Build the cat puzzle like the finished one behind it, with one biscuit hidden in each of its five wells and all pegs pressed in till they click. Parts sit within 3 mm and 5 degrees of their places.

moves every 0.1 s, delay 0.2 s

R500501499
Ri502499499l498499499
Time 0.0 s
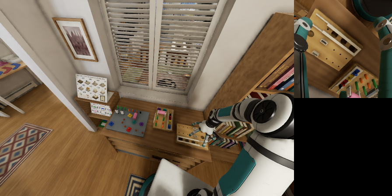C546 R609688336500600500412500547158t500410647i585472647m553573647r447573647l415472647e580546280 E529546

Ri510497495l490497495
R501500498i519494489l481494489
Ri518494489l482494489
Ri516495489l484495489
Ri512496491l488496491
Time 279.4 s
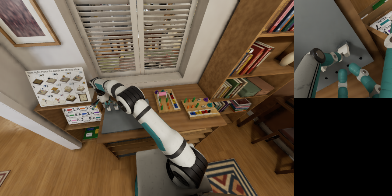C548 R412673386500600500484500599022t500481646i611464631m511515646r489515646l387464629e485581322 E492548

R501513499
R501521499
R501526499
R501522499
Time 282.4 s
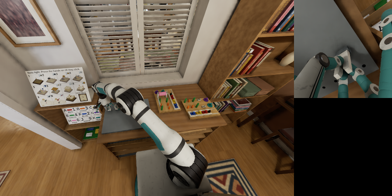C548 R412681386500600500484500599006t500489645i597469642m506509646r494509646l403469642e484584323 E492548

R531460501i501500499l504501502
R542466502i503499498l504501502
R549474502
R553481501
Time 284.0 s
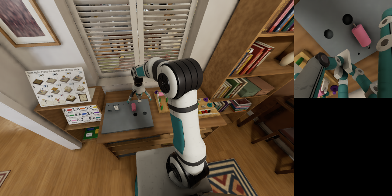C548 R488652391500600500484500599006t500489645i598468641m506509646r494509646l411471645e526543309 E492548

R556500502
R556500502m486478481r514477480
R556500502
R556500502
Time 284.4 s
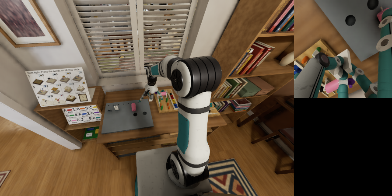C548 R512652393500600500484500599006t500489645i598468641m506509646r494509646l411471645e535540307 E492548

R557501502
R557501502
R556500502
R556500502
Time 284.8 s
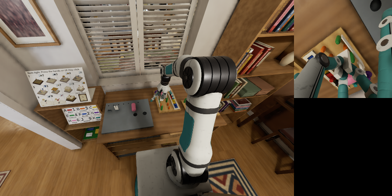C548 R536652394500600500484500599005t500489645i598468641m506509646r494509646l411471645e542539306 E492548

R556500502
R556500502
R556500502
R556501502
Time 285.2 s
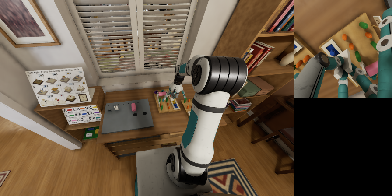C548 R560652396500600500484500599005t500489645i598468641m506509646r494509646l411471645e549540308 E492548

R555501502
R555502502
R556503502
R556504502
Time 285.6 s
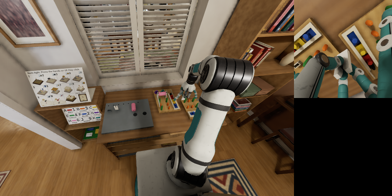C548 R584652397500600500484500599005t500489645i598468641m506509646r494509646l411471645e557543311 E492548

R555506501
R554509502
R553512502
R552517502
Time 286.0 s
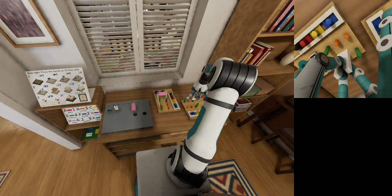C548 R605653399500600500484500599005t500489645i598468641m506509646r494509646l411471645e567548316 E492548

R550523501
R543531501
R533537501
R519534500
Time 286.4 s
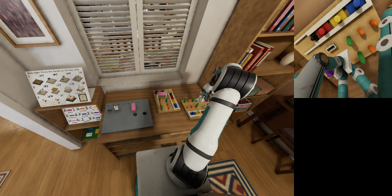C548 R631661400499600500484500599005t500489645i598468641m506509646r494509646l411471645e579559322 E492548

R507525499
R500512499
hold
hold
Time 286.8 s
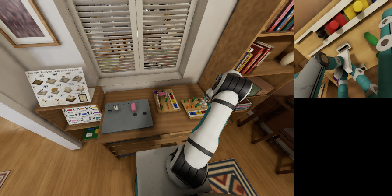C548 R640674400500600500484500599005t500489645i598468641m506509646r494509646l411471645e586568327 E492548

R499500499
hold
R498500499
R497500499
hold
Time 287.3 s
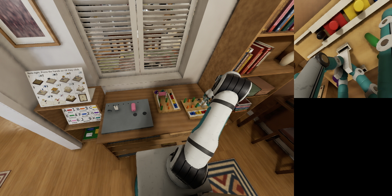C548 R640676401500600500484500599005t500489645i598468641m506509646r494509646l411471645e586568327 E492548

hold
hold
R499506499500499499500
R499511499
R499512499
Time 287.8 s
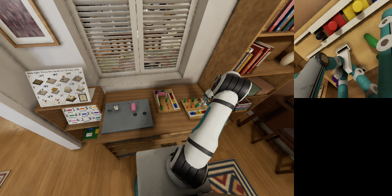C548 R640676401500600500484500599005t500489645i598468641m506509646r494509646l411471645e586568327 E492548

R500508499
R500507499
R500506499
hold
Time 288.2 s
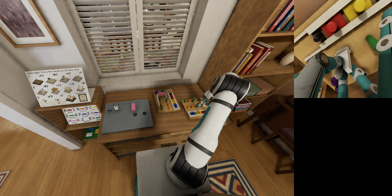C548 R640680401501600500483500599005t500489645i598468641m506509646r494509646l411471645e587570328 E492548

R499501499
Rt500526480m487478482
hold
hold
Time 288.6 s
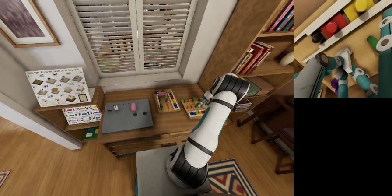C548 R640682401501600500483500599005t500489645i598468641m506509646r494509646l411471645e587570328 E492548

R500505499
R500509499t500521486m490483487r511482486
R499508499t500507496m496494496r504493496
Rt500499500i501500500m500501500r500501500
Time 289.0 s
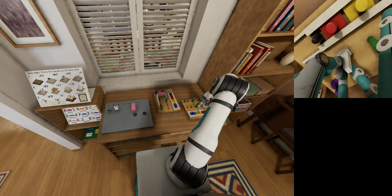C548 R640683401501600500483500599005t500489645i598468641m506509646r494509646l411471645e587571329 E492548

hold
Rm500501500r500500499
Rt500500499m501500499r500500499
Rt500498499i499500501m502502499r498502499
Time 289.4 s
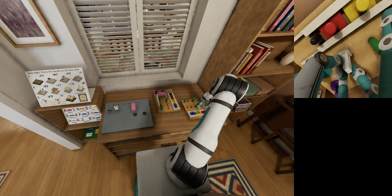C548 R640684401501600500483500599010t500487646i598468641m507511646r493510646l411471645e587572329 E492548

Rt500496500r498503500
Rt500496500i499500501m502502500r498503500
Ri505498497m502502501r498502501l492497496
Rt500499501i506498495m502502501l487496492
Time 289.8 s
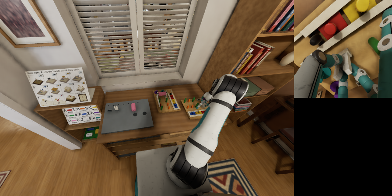C548 R640684401501600500483500599014t500485645i598468641m508512645r492512645l411471645e587572329 E492548

Ri511497492r499501501l484495489
Ri509497493l485495489
Rt500499500i508497493r499501500
Ri505498495l493498495
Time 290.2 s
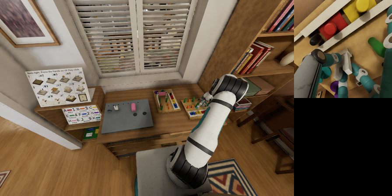C548 R640684401501600500483500599019t500482646i604466637m510514646r490514646l399467639e587572329 E492548

R500498499
R500491499i504499496l498499498
R499483499i504499496
R499476499
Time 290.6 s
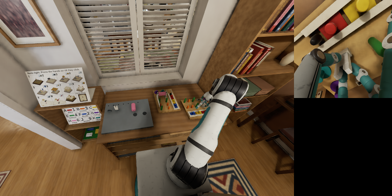C548 R640684401501600500483500599021t500481646i609464633m510514646r489515646l388464630e587572329 E492548

R497472499
R485468499
R471467498m501501500l499500499
R457474497
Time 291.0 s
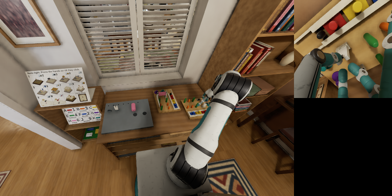C548 R639673401501600500483500599021t500481646i609464633m510514646r489515646l388463630e585567327 E492548

R448484497
R445492497
R444496496l498499498
R444498496
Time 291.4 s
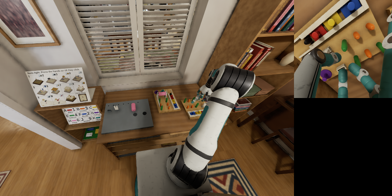C548 R623663400501600500483500599021t500481646i609464633m511515646r489515646l389464631e575556322 E492548

R444499497
R444500497
R444501496
R444500496
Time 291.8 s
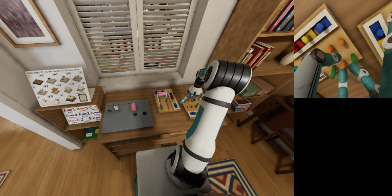C548 R596662398502600500483500599022t500481646i609465633m511515646r489515646l387463629e564548318 E492548

R444500497
R444500497
R445501497
R445500497
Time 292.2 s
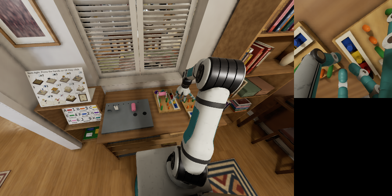C548 R572662397502600500483500599022t500481646i609465633m511515646r489515646l387463629e555544314 E492548

R445500497
R445500496
R445500497
R445501497
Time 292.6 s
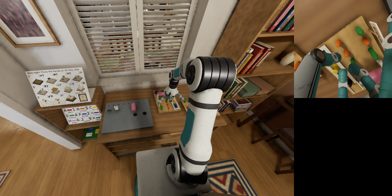C548 R551662396502600500483500599022t500481646i609465633m511515646r489515646l387463629e546542312 E492548

R445501497
R445500497
R445500497
R445500497
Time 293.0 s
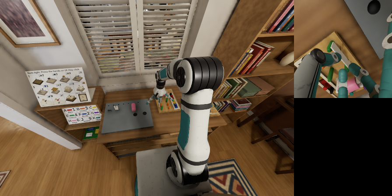C548 R524662394502600500483500599022t500481646i609465633m511515646r489515646l387463629e538542312 E492548

R445500496
R445500497500500502500
R446500497
R446500497
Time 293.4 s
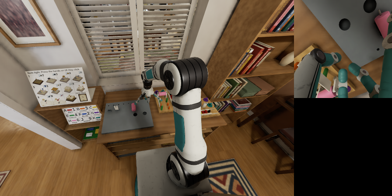C548 R499661393502600500483500599022t500481646i609465633m511515646r489515646l387463629e529544312 E492548

R445500497
R445501497
R446500496
R446500497
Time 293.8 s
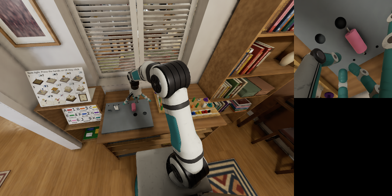C548 R475661391501600500484500599022t500481646i609465633m511515646r489515646l387463629e520548315 E492548

R446501497
R446504497
R446507497
R449514497
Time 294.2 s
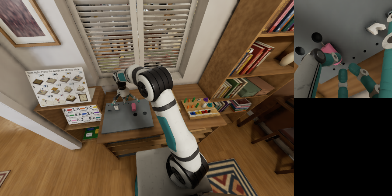C548 R451662390501600500484500599022t500481646i609465633m511515646r489515646l387463629e509554317 E492548

R455520497
R471523498
R487521499
R498512499
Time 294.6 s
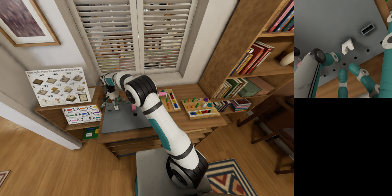C548 R432667389501600500484500599022t500481646i609465633m511515646r489515646l387463629e496566320 E492548

hold
hold
hold
hold
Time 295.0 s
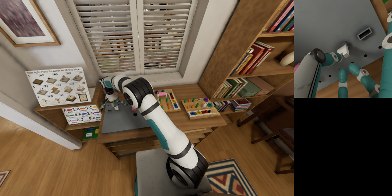C548 R428672389500600500484500599022t500481646i609465633m511515646r489515646l387463629e494570322 E492548

hold
R502500500
R503500500
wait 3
R501506499
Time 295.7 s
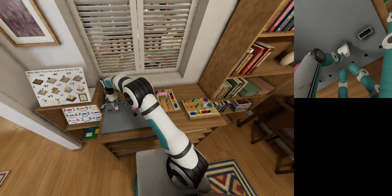C548 R429672389500600500483500599022t500481646i609465633m511515646r489515646l387463629e494570322 E492548

R501514500
R501523500
R501526500
R502523499
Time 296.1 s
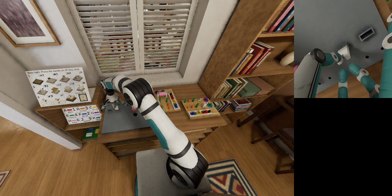C548 R429675389500600500483500599022t500481646i609465633m511515646r489515646l387463629e493571322 E492548

R501514499
R501507499
hold
hold
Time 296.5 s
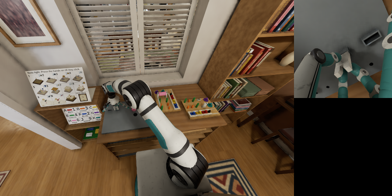C548 R429685389500600500483500599022t500481646i609465633m511515646r489515646l387463629e492575324 E492548

hold
Rt500503500m498498500r502498500
Rt500504500m497497500r503496500
Rt500505500m497497500
Rt500505500m497496500r503496500
Rt500505500m498496500r503496500
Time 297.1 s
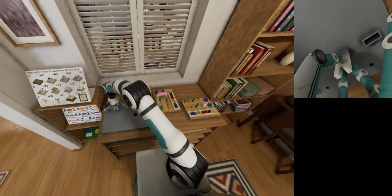C548 R429685389500600500483500599018t500484646i609465633m510514646r490513647l387463629e492575324 E492548

Rt500505500m497496500r503496500
Rt500505497i503499497m497496497r503496497l501500500
Rt500516489i501500499m491488491r509487490l503501503
Rt500526480i498501502m486480483r514480482l505502505
